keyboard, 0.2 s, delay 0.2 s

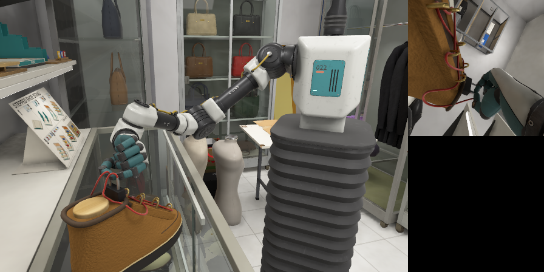R -188 240 482, -39 8 -92, 90 -14 -40, 0, tips 15 40 107, 19 53 110, 7 45 62, -10 43 56, -22 42 51. Base. Camera 446, 0 31 95, 100 0 0

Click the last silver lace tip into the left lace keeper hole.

> r3 thumb -1 -6 6 index -2 4 6
